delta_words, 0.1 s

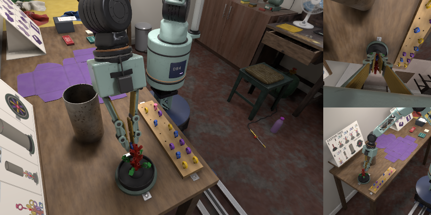R -54 456 349, 17 94 -30, 87 0 49, 10. Base. Camera 579, 6 67 74, 100 -8 0

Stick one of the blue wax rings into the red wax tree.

R right 3 down 6 near 5 tipaway 0 close 10 B500500500
